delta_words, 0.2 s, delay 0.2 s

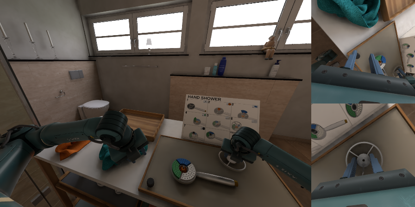R 373 437 366, 27 89 36, 79 1 -61, 39. L -66 338 292, 18 91 37, 83 -35 44, 37. Base. Camera 483, 0 38 92, 100 0 0

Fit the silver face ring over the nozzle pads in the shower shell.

R left 84 up 41 near 16 ccw 7 close 4 L right 0 tipaway 0 B500500500
